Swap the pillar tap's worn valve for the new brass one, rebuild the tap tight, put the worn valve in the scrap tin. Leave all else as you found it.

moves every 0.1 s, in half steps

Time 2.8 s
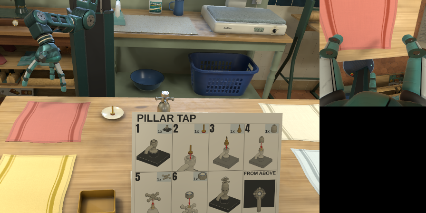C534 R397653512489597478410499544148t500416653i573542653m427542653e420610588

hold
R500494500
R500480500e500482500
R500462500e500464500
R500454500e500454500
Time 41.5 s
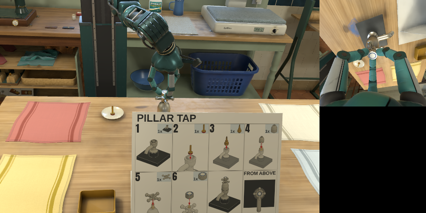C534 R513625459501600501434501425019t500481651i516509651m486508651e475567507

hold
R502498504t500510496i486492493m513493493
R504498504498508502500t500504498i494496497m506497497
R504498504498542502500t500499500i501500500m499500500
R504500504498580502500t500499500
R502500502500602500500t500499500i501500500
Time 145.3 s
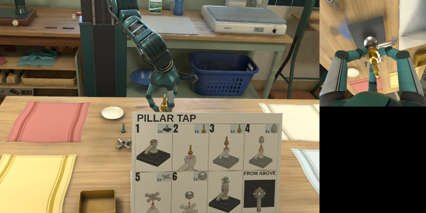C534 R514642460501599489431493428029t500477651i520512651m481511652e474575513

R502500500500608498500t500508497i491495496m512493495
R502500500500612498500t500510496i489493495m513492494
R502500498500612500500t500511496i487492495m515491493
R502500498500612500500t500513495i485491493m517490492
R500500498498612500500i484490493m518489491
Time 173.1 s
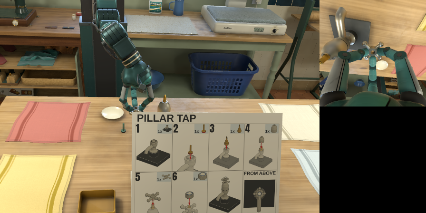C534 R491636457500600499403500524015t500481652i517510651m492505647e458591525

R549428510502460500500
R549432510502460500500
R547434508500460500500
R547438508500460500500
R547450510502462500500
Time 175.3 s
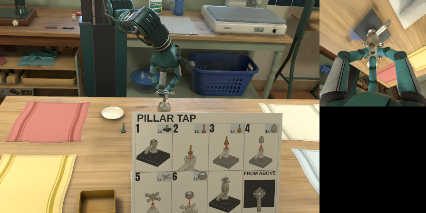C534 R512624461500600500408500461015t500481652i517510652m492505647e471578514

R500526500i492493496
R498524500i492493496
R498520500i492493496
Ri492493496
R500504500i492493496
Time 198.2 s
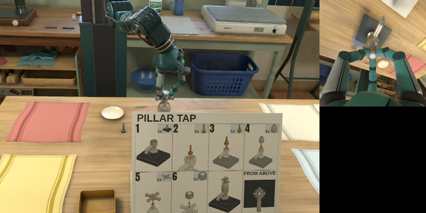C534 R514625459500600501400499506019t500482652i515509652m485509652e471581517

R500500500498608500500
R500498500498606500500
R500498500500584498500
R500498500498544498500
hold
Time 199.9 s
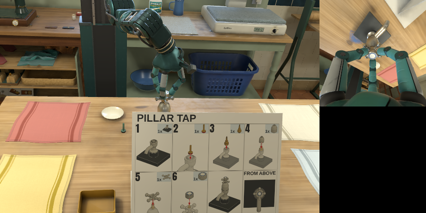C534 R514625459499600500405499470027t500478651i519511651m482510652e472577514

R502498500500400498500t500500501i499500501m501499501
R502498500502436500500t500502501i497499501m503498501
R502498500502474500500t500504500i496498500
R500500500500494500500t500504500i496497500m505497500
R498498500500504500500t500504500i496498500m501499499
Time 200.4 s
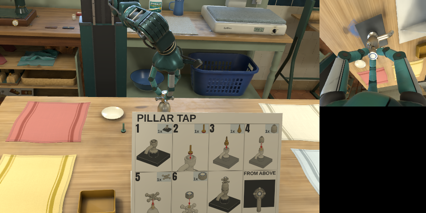C534 R514625459500600500430500429022t500480652i517510653m484509654e475567507

R500500500500540500500t500501500i498499499m503498499
R500502500500582500500t500506497i491495495m510494495
R498502500500604500500t500511494i486492491m516491491
R498500502500606500500t500515492i481489488m521488487
R500500502498606500500i482490490m520488488
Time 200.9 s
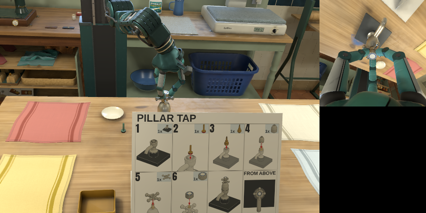C534 R514625459500600501400500496019t500482652i515509652m485509652e471580516

R500500502498608500500
R500498502500608500500
R500498500500600500500t500510495i487492493m515491492
R500498500498566500500t500504499i495497498m505497498
R500498500498520500500t500499500i501500500m499500500
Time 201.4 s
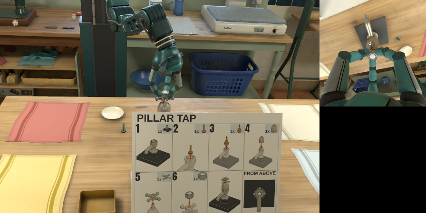C534 R514625459501600500425500567020t500481652i515509652m484509653e471588526

R500500500498464500500t500499500i501501500
R500500500500420502500t500498499i501501499m499501499
R500500500500398502500t500498499i502501499m498501499
R500500498500394500500t500498500
R500500500500394498500m498501500
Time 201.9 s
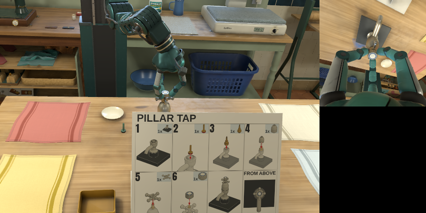C534 R514625459500600499400500498026t500478651i518510652m482510652e471583519

R500498500502394500500i502501500m497501500
R500498498502394500500i502501501
R502498498500400500500t500501501i499500501m502499500
R500500500500434498500t500504501i497498501m504498501
R500500502500472500500m504498500
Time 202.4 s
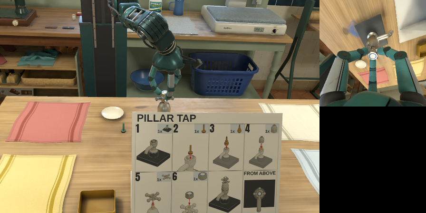C534 R514625459500600500430500429024t500480653i518510653m482510653e475569508

R500500500t500505500i495497500m504498500
R500498500500506500500t500503498i496498498m504498498
R500500500500542500500t500508496i490494495m510494495
R500500500500580500500t500512494i485491491m516491491
R500500500500602500500t500513493i484491490m517490490
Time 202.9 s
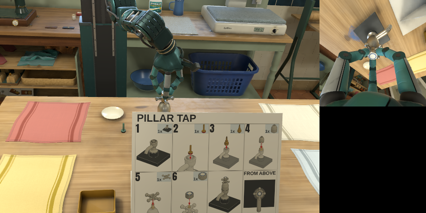C534 R514625459500600500409500459019t500482652i516509652m484509652e473574511

R498498500500608498500t500514493i482490489m518489489
R498498500500608500500t500514493i483490490
R500498500500606500500
R500498502498606500500
R500498502498600500500t500511495i487493493m514492493
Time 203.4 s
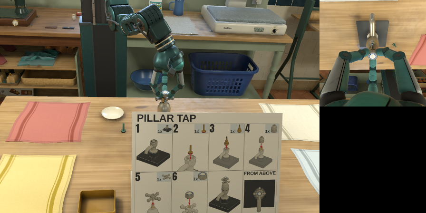C534 R514625459500600500410500543019t500482652i515509652m485509652e470586523

R500498500498566500500t500504499i495497498m505497498
R500498500500520500500t500499500i501500500m499500500
R500498500500464500500
R498500500500420500500t500498499i501501499m499501499
R498500500500398500500t500498499i502501499m498501499
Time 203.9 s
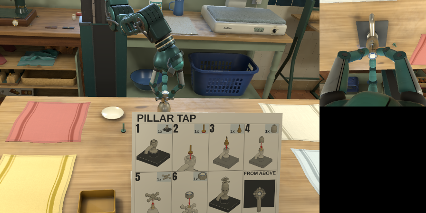C534 R514625459500600500407500536024t500479652i517510652m483510652e471587524

R500500500500392500500t500498500m498501500
R502500500502392500500
R500500500502394500500i501501501
R500500498500394500500t500499501i501501501m499501501
R500498500500402498500t500502501i500500501m501499501
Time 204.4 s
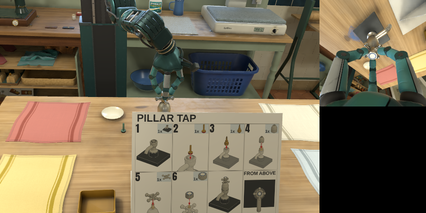C534 R514625459500600499417499444028t500478652i519511652m481511652e473574511

R502498500502436498500t500504500i496498500m504498500
R500498500502472500500t500506500
R500500500t500505500i496498500m505497500
R500500500500506500500t500501500i499500500m501499500
R500500500500542500500t500506497i492495496m508495496
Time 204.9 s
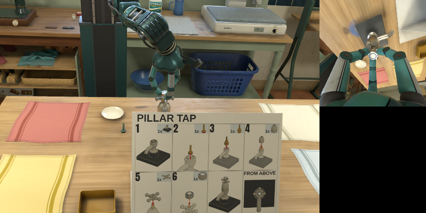C534 R514625459500600500427500431022t500481653i517510653m483510654e475568507

R500500498500580500500t500511494i485492492m515491491
R498500500500602500500
R500500500498608500500t500512494i486492492m516491491
R500500502498608500500t500514493i485491491m517490490
R500500502500606500500t500515492i483490490m519489489
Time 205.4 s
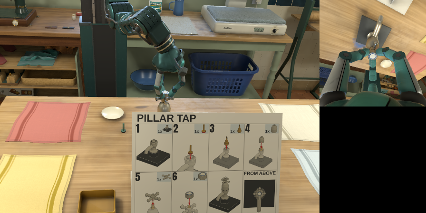C534 R514625459500600500401500516019t500482652i516509652m484509652e470583519

R500500500500606500500
R500498500500600500500
R500498500498564500500
R500498500498526500500
hold
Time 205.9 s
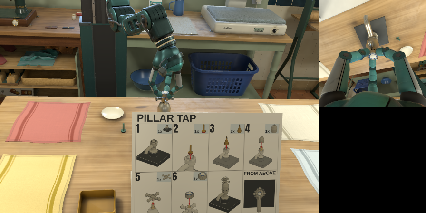C534 R514625459500600500426500567019t500482652i515509652m484509652e471588526

hold
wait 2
Rt500507497i491495496m510494495
R500498500500494500500t500501500i499500500m501500500
R500498500502460500500t500499500i501500500m499500500
R498500500502420500500t500498500i501501500m499501500
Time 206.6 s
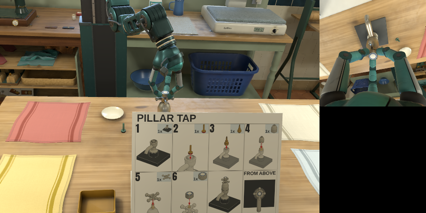C534 R514625459500600500423500564021t500481652i517510652m483510653e471588525

R498500500500398500500t500498499i501501499m498501499
R500500500500394498500t500498499i502501499
R500500500500394498500i502501500m498501500
R500500500500394500500t500499500
R500500500500394500500m498501500
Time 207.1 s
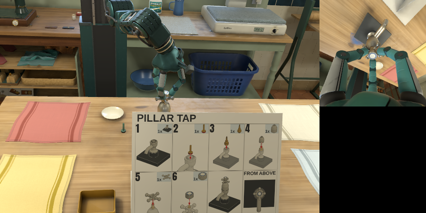C534 R514625459500600499405500470027t500478652i519511652m481511652e472578514

R502498500502402500500t500501501i499499501m502499500
R502498500502436500500t500503501i497498501m504498500
R500498500500472500500i496498500
Rt500505500i495497500m504498500
R500500500500504500500t500503499i496498498m503498498
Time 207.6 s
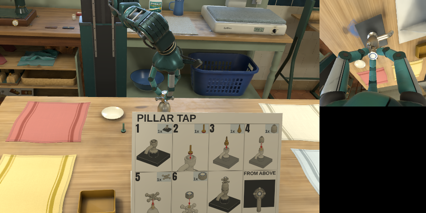C534 R514625459500600500430500428022t500481653i517510653m483510653e475568507

R500500500500542500500t500508496i489494494m510494494
R500502498500582500500t500510494i485492491m514492492
R498500500500604500500t500510495i487492493
R500498502500606500500t500511495i486492493m515492493
R500500502500606500500t500513494i485491491m516491491
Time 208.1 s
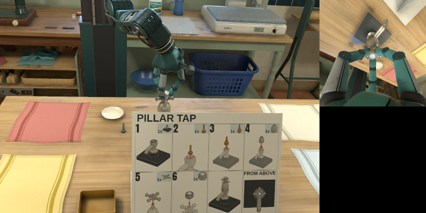C534 R514625459499600500401499487019t500482652i515509652m484509652e471580516

R500500500500606500500t500514493i483490490m517490490
R500500500498608500500
R500498502498600500500t500511495i487492493m513492493
R500498500498566498500t500504499i496497498m505497498
R502498500500520500500t500499500i501500500m499500500
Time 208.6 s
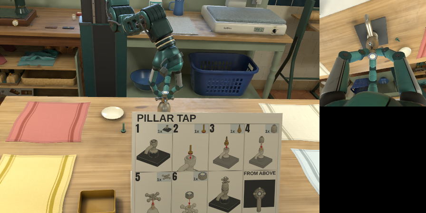C534 R514625459500600500425500566019t500482652i515509652m484509652e471588526

R500500500500464500500i501501500m499501500
R500500500500420500500t500498500i501501500m499501500
R500500500500398500500t500498500i501501500m498501500
R500500500500394500500t500498499
R500500500500392500500
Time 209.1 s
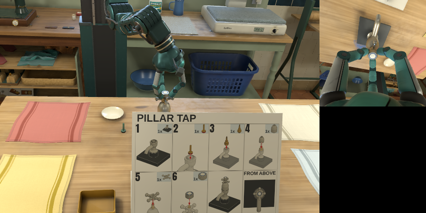C534 R514625459499600500400499508025t500479652i518510653m482510652e470583519

R500498498500394500500
R500498498500394500500t500501500
R500498500502400498500t500500501i497499500m502499500
R502500500502436498500t500502501i496497500m504498500
R502500500500474500500t500503501
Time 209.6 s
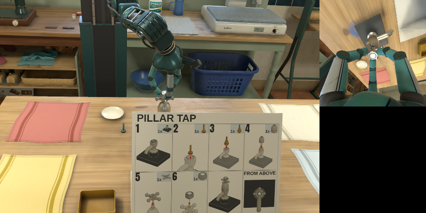C534 R514625459501600500428500430024t500478652i517510653m482510652e475568508

R500500502500494502500t500504500i500500499m501499500
R500498502500504500500t500505500i501501499m499500500
R500500500500542500500t500503499i494497498m505497498
R500500498500582500500t500507496i485492493m512493494
R498500500500602500500t500513493i480489490m520489489
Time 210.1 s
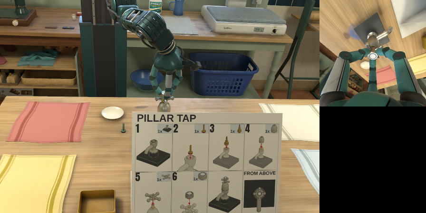C534 R514625459500600500413500451020t500481652i516509652m483510653e473574511

R498500500500606500500t500514493i480489489m521488488
R498500500500606500500
R500500502498608500500m519489489
R500500502498608500500
R500500500500600498500t500510495i485492492m514492492
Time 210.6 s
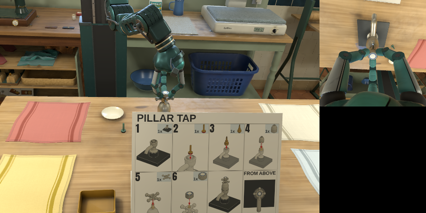C534 R514625459499600500410499543019t500482652i515509652m485509652e471586523

R500500500500564498500t500503499i495497498m505497498
R500500500498520500500t500499500i501500500m499500500
R500500502500464502500t500498500
R500502500500420502500t500498500i501501500m499501500
R500500500500398500500t500498500i501501500m498501500
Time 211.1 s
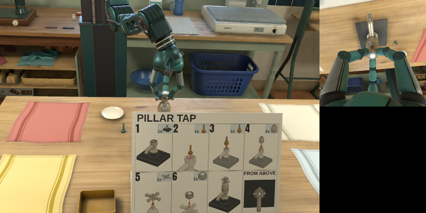C534 R514625459499600500410499544023t500479652i517510653m483510652e471587524

R500500498500394498500t500497500i502501500m497502500
R500498498502394498500i502501499
R500500498502392500500t500499500i503501500
R500498500500394500500i502501500
R500498500500402500500t500503500i497498500m503499500
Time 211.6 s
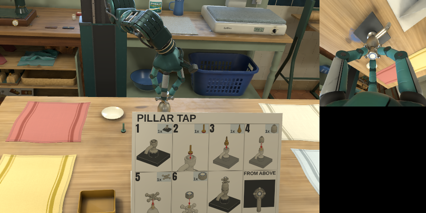C534 R514625459500600500412499452029t500477652i520511653m480511652e473574511

R502498500500436498500t500505500i495497500m504497500
R502498500502472500500
R500500502500492500500t500505500i496497500m505497500
R500500500500504500500t500503499i495497498m504498498
R498502500500542500500t500508496i488493493m511493494
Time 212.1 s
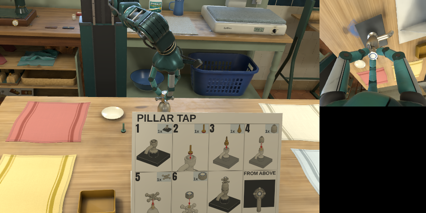C534 R514625459500600500430500428022t500481653i517510654m483510653e475568507

R498502500500582500500t500513493i481489488m518490489
R498500500500602500500t500515492i481489488m519489488
R500500500500608500500m518490489
R500500500500608500500
R500498502498608500500
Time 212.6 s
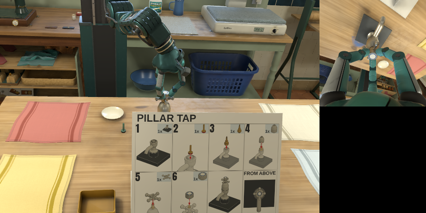C534 R514625459500600501400500506019t500482652i515509652m484509652e471583519

R500498502498606500500
R500498500500600500500
R500498500500564498500
R500498500498524500500
R500498500498504500500
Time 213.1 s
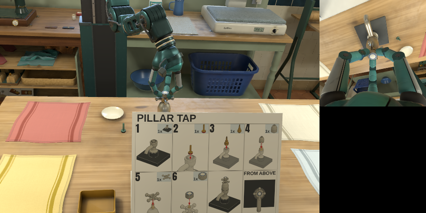C534 R514625459500600500425500567019t500482652i515509652m485509652e471588526

hold
hold
Rt500510495i486492492m514492493
R500498500500494500500t500503499i495497498m505497498
R500498500500460500500t500499500i501500500m499500500
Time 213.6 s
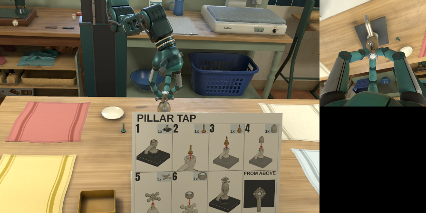C534 R514625459500600500423500564020t500482652i516509652m484509652e471588526

R500500500500420502500t500499500m499501500
R500500500500396500500t500498500i501501500m498501500
R500500500502392500500t500498500i502501500m498501500
R500500500502392500500t500498499i502501499
R500500498500392500500
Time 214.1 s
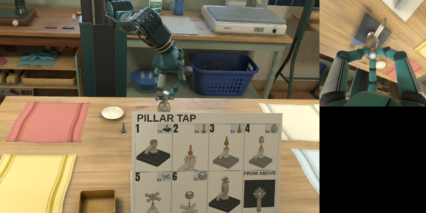C534 R514625459499600500403499477026t500478652i518511652m481511652e471580516

R500500498500392498500t500499500i502501500m499501500
R500498500502398498500t500501501i498499500m502499500
R500498500502434500500t500503501i497498500m504498500
R502498500500472500500i496498500
R500500502500492500500t500505500i496498500m504498500
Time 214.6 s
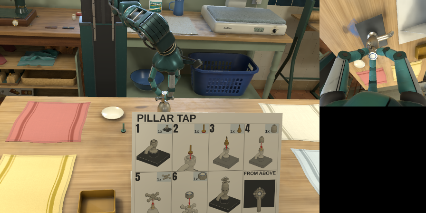C534 R514625459500600500432500426023t500480653i517510652m483510653e475567507

R500498500500504500500t500503499i497498499m504498498
R500500500500544500500t500508496i490494494m511493494
R500502500500588500500t500510495i486492492m514492492
R500500500500610500500t500511495m515492492
R500500502500614500500t500511495i486492493m516491491
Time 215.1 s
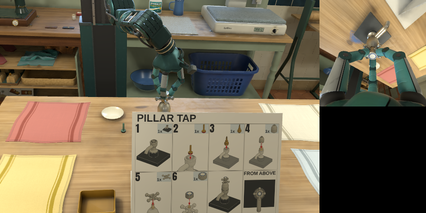C534 R514625459500600500405500468019t500482652i515509651m484509652e472577513

R500500502498616500500t500513493i484491491m518490489
R500500502498608500500m519489489
R500498500500568498500
R500498500500526498500
Rt500511495i486492492m515491491
